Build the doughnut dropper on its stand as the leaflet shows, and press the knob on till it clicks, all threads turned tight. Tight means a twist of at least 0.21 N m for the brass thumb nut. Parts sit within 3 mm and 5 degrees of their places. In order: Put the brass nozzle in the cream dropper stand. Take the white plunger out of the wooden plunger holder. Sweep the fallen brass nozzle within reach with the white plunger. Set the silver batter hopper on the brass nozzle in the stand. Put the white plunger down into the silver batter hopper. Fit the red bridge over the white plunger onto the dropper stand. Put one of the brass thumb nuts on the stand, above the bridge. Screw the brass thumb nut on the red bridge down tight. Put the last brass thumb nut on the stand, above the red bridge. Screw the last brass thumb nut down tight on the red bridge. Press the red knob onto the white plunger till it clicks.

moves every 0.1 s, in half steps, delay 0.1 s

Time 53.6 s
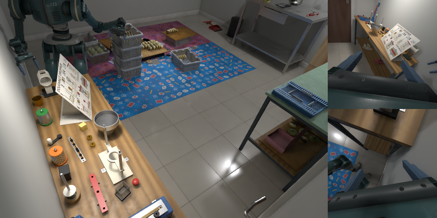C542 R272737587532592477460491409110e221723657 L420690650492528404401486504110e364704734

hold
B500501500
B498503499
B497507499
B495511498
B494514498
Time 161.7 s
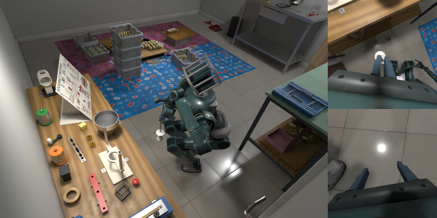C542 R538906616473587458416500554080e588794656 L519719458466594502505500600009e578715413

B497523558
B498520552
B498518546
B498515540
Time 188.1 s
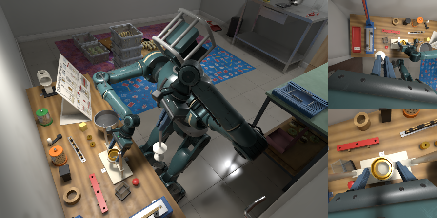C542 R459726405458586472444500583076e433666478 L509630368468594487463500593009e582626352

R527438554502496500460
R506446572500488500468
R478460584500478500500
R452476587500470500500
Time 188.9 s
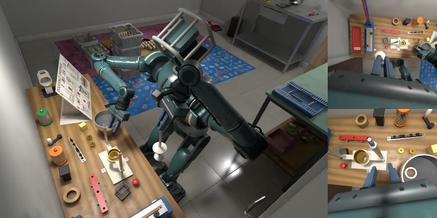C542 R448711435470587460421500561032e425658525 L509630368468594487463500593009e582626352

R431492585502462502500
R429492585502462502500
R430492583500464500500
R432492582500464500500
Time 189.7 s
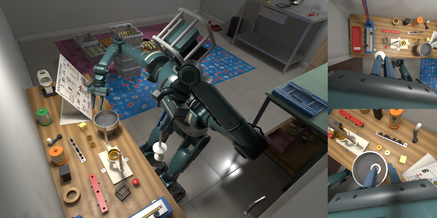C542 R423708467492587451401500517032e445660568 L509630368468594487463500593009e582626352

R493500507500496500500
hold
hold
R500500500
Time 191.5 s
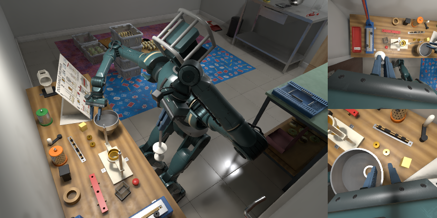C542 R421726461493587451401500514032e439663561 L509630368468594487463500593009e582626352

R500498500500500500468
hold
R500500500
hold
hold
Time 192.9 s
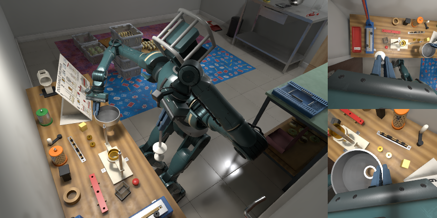C542 R426710458491587451401499517005e438660560 L509630368468594487463500593009e582626352

R559424460500506498500e477470464
R559426458500506498500e474460452
R559426458500506500500
R557426458498506500500
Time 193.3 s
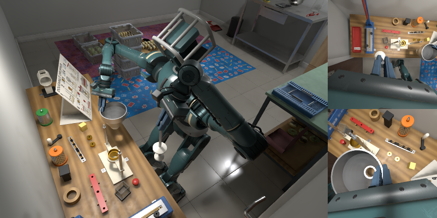C542 R438695449489587452402499521005e433652550 L509630368468594487463500593009e582626352

R556426452498506498500
R552430445500508498500
R548438432500510498500
R538450421498510498500e491448400
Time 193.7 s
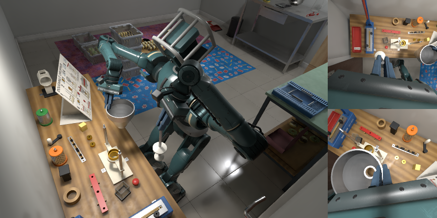C542 R449680437486587453404499527005e428642532 L509630368468594487463500593009e582626352

R520474413498510498500e495462403
R501496408498508498500e500480404
R476528417500506498500
R458552431498504498500
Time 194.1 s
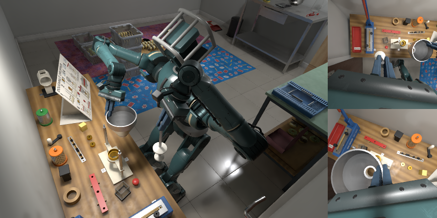C542 R451678421483587453405499533005e428636516 L509630368468594487463500593009e582626352

R452566444
R459564457
R475554474500500500500
R488542490
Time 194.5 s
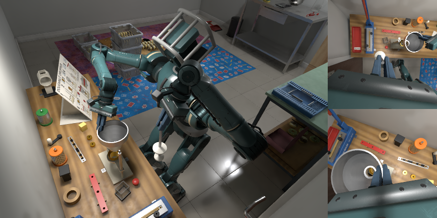C542 R443691410482587453406500534005e426643507 L509630368468594487463500593009e581626352

R496524499
hold
hold
R500500502500500498500
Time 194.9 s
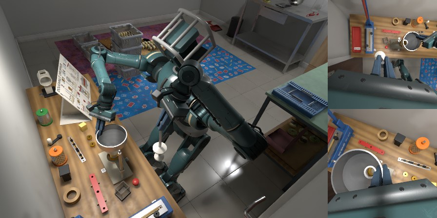C542 R442695409482587453406499534005e426646505 L509630368468594487463500593009e582626352

hold
R500498500
R500498500
R500502498500500498500
R500506498
R499510496501500496500
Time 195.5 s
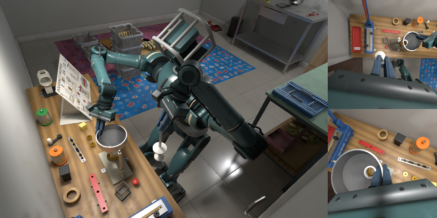C542 R442696409483587454406500534005e426647505 L509630368468594487463500593009e582626352

R501510496
R502510498
R500510500
R500510502
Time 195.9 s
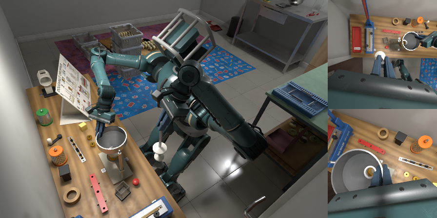C542 R442699408484587454406501534005e426648504 L509630368468594487463500593009e582626352

R500510502
R502510500
R502510500
R502508500e500500500
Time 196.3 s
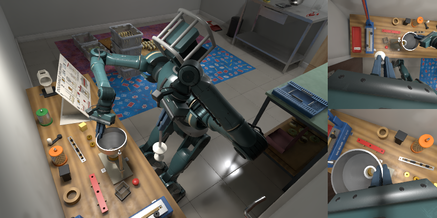C542 R442701408484587454406500535005e426649504 L509630368468594487463500593009e582626352

R502510500e500500500
R502510500
R502510500
R500498500
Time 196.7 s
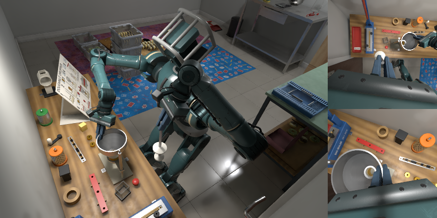C542 R442703408484587454406500534005e426649504 L509630368468594487463500593009e582626352

hold
hold
hold
hold
hold
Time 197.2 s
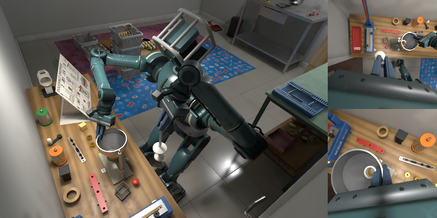C542 R441703408484587454406500534005e426649504 L509630368468594487463500593009e582626352

R502500500500500500518
hold
hold
hold
hold
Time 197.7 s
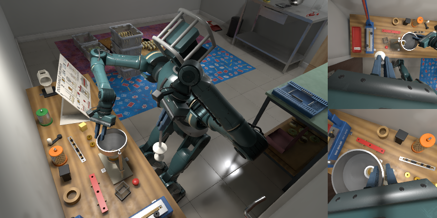C542 R442703408484587454406500534023e426649504 L509630368468594487463500593009e582626352

hold
R500478502 L484502511500502500500
R496456503500500500527 L466508523500504500500
R479444508500492500500 L444514537500506500500
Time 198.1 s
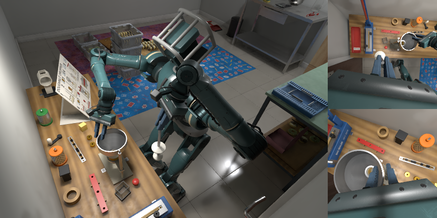C542 R442698408484587454406500534026e426647505 L506631371468594488464500593009e579625352

R458448514500484500500 L428518547500508500500
R432458525498474500500 L418518552498508500500
R417478536498468500500 L417518555498508502500e438470514
R422510552498470500500 L415520555500510502500e434470517
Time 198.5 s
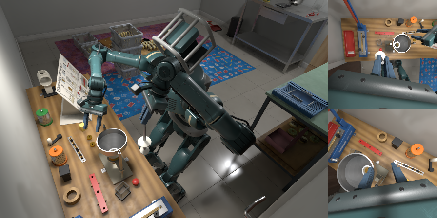C542 R431690412490587452402501521050e425646511 L492635380467594489469500595009e570621353

R441540562500476502500 L415522553500510500500e428474520
R460566569500482502500 L415522553500508500500
R474576568500488500500 L417520555500508502500
R481580569500492500500 L419518554500510502500
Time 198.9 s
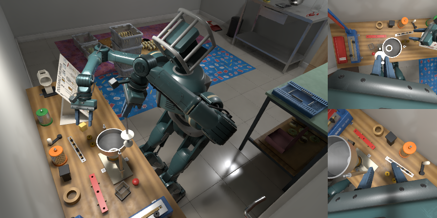C542 R419701427498587450400500504050e425656529 L472640393466594492476500597009e551615359

R483582569500492500500 L418522552498510502500
R483582569500492500500 L424534547498508500500
R481582569500492500500 L437552541500506500500
R482578565500492500500e520520551 L464574523e470516502
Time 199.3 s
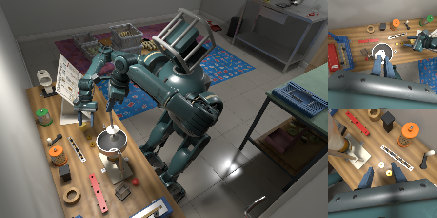C542 R416717440501587450400500499050e428662540 L458646403465594493482500598009e539614363

R483572560500492500500 L489590506
R489554547 L502594498
R492536532500498500500 L502588500500500500500
R497518517500498500500 L500566500
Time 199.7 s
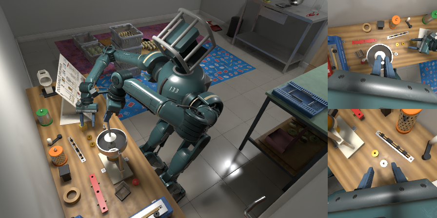C542 R413730451503586450400500494050e432666549 L455665404465593494482500598009e534619362

R497506507 L502542500
L502520500
hold
L500500500
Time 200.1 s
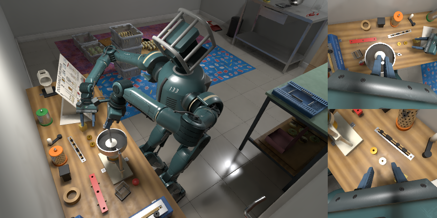C542 R412732453504586450400500494050e433667550 L455673405465593494483500598009e533623360

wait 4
L502502500
L504508501
L504512501
L504510501
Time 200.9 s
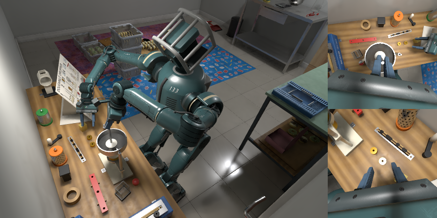C542 R412731453503586450400500494050e433667550 L455675405465593494483500598009e533624359

L502510502
L502510502
L500510502
L500510500
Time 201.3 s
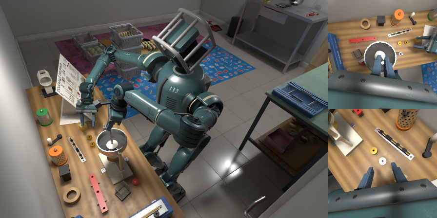C542 R412731453503586450400500494050e433667550 L456677405465593494483500598009e533624359

L500510500
L500510500
L500510500
L500512500
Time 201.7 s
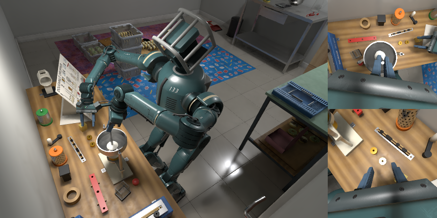C542 R412731453503586450400500494050e433667550 L456679405465593494483500598009e533625358

L500512500
L500510500
L502510500
L502510500
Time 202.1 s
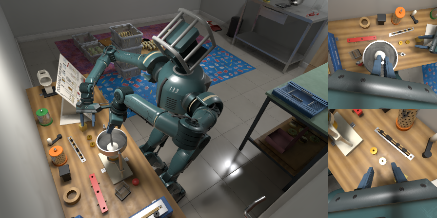C542 R412732453503586450400500494050e433667550 L456682405465593494483500598009e532626358

L500510500
L500512500e498498502
L500512500
L500510500
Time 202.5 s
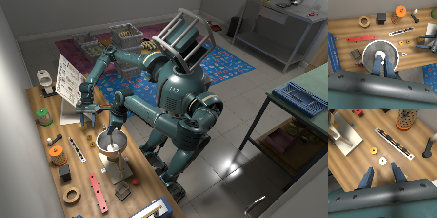C542 R412732453503586450400500494050e433667550 L456685405465593494483499598009e532627358

L500510500
L500510500
L500510500
L500512500
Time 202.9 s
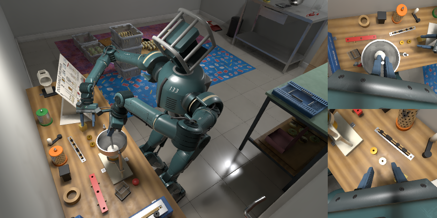C542 R412732453503586450400500494050e433667550 L456687405465593494483499598009e532628358

L500512500
L500510500
L500510500
L500510500
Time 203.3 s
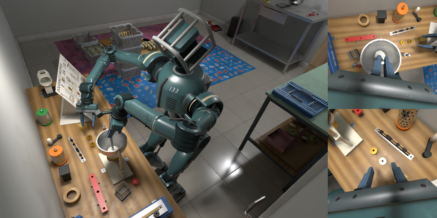C542 R412731453503586450400500494050e433667550 L456689405465593494483499598009e531628358

L502510500
L502510500
L500512500
L500512500
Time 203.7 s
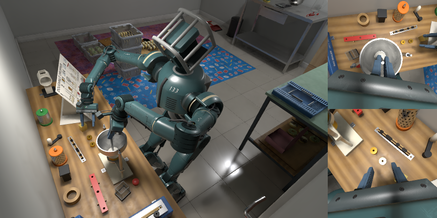C542 R412731453503586450400500494050e433667550 L456692405465593494483499598009e531630357

L500512500
L500510500
L500514500
L500500500
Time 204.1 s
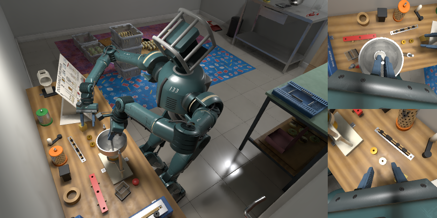C542 R413731453503586450400500494050e433667550 L456693405464593494483500598009e530630357

hold
hold
hold
hold
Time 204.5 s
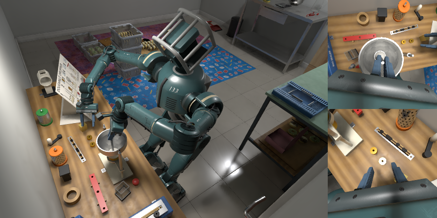C542 R412732453503586450400500494050e433667550 L456693405464593494483499598009e531630357

hold
L500500498500500500518
hold
hold
hold
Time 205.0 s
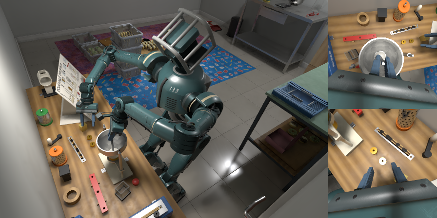C542 R412731453503586450400500494050e433667550 L456693405464593494483499599022e531630357

hold
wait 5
L498502502
hold
hold
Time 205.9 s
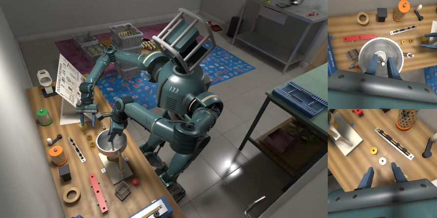C542 R412731453503586450400500494050e433667550 L456694405465593494483500599027e530630357

hold
L513480502
L520462500500504498521
L509450486501514496500
L492450469503524493500
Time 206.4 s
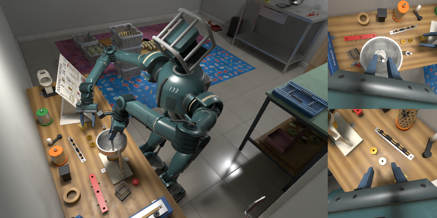C542 R412731453503586450400500494050e433667550 L458689405465594495485500599035e534629356

L478458459505532493500
L474472458505536493500
L474490452505538495500
L476510448506538497500
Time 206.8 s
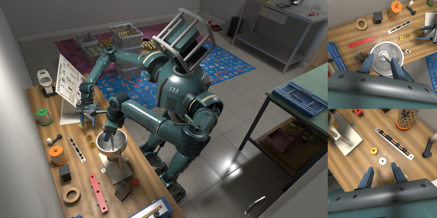C542 R412731453503586450400500494050e433667550 L453680397470595505508497600048e535632354

L473528434506538501500
L469542423507538507500
L468550417506538509500
L470552416506536509500
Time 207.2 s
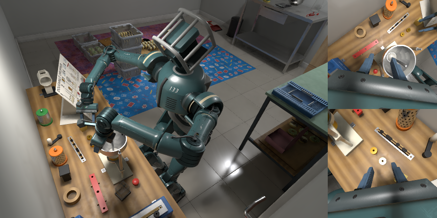C542 R412731453503586450400500494050e433667550 L447687382472594519535492593048e536643350

L471554422506536509500
L474560430506538509500
L481568445506538511500
L490576457507536513500
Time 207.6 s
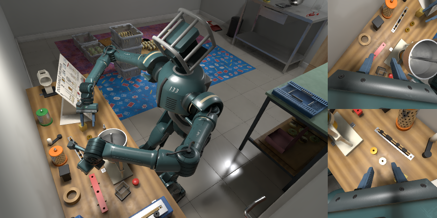C542 R412731453503586450400500494050e433667550 L441699366472591531559491580048e532654350

L497584474507534515500
L504590489505534517500
L509594506505532517500e506550499
L516590517505528515500e514548499
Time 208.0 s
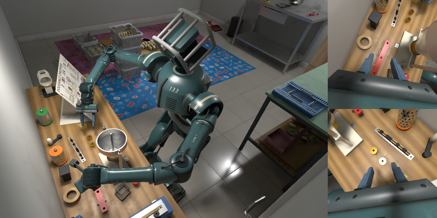C542 R412732453503586450400500494050e433667550 L441717362472586543578495562048e532666350

L514570520504520511500
L511546514502512510500
L505524507501506506500
hold
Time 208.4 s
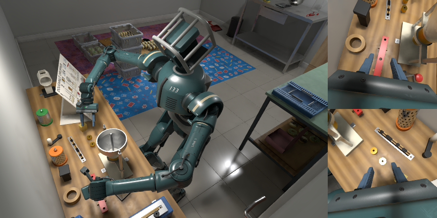C542 R412731453503586450400500494050e433667550 L444730365471582549586500551048e534673350

L500500500
hold
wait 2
R500512492 L498522502
R502528481 L495546507500502500500
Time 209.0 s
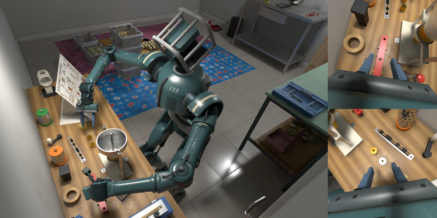C542 R412732452503586450400500494050e432667549 L444731366471582549586500551048e534674350

R503546473 L496568509
R504554467 L495572507500502500500
R503554473 L497562505500502500500
R502548481 L498546502
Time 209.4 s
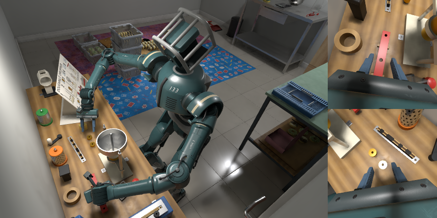C542 R413741446504586450400501494050e430672543 L443745367472582550587500550048e530681353

R500540492 L500524500
R502530498
R500516498
hold
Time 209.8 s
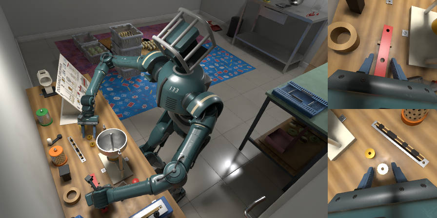C542 R413749445504586450400500494050e430674540 L443749367472582550587500550048e529683354

R500500500
hold
R500500500500498500460 L500500500500500500460
R500500500500498500460 L500500500500500500460
R500500500500500500460 L500500500500500500460
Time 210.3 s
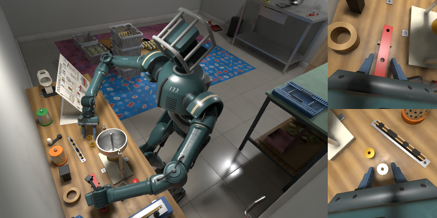C542 R413749445504586450400500493039e430675540 L443749367472582550587500550042e530683354

R500498500500500500465 L500500500500500500463
hold
hold
R500500500
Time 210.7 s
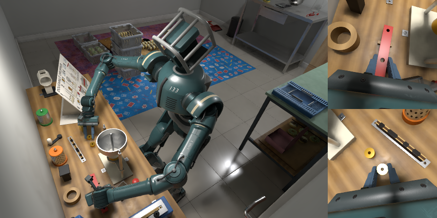C542 R413749445504586450400500493029e430675540 L443749367472582550587500550027e530683354

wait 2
R500480500500502500500 L500480500
R500456502 L500456502
R504434509500508502500 L498432502
R510422518500514500500 L499420506
R514414530500524500500 L500408508500498500500
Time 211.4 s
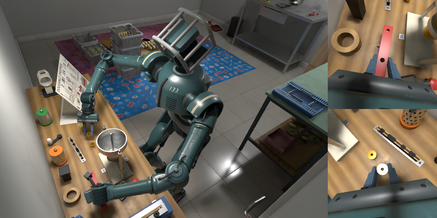C542 R414739446501587450400500497029e431670545 L442739368471582549587500550027e532676351

R517410537500530500500 L500402510
R520408541500532500500 L500396510502498500500e512448488
R521406543500534500500e526464548 L498394511502498500500e504444491
R519408543500534498500 L500398510500498500500
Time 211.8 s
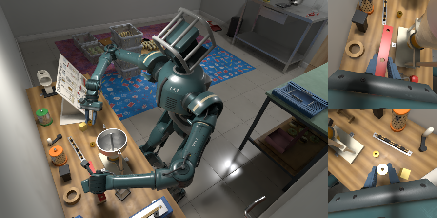C542 R418720454490586451402499519029e436662556 L442718369471582549586500551027e534666348

R519406543500534498500 L498396513500498500500
R521408543502532500500 L503398516500498500500
R521408543502534500500 L508400521502498500500
R521406545500534500500 L525410532
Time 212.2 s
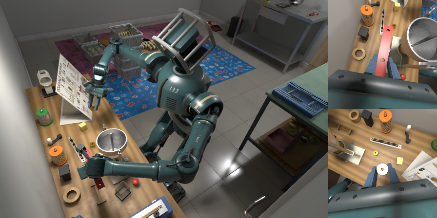C542 R422700463478587455409499542029e441658564 L443696372470582548585500552027e535656348

R519408545500534500500 L542424547500498500500
R518412541500532500500 L557446560500498500500
R517420537500530498500 L566468567500498500500
R514438528500522498500 L571486570e557486487
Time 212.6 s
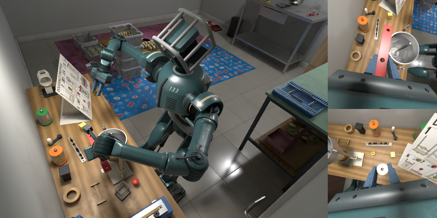C542 R426681473468586461422499563029e444654566 L453682383469582548584500554027e545651345

R510458518502514500500 L573492569
R504478511502508500500 L572496568502500500500
L564500559
R500498500 L552502545
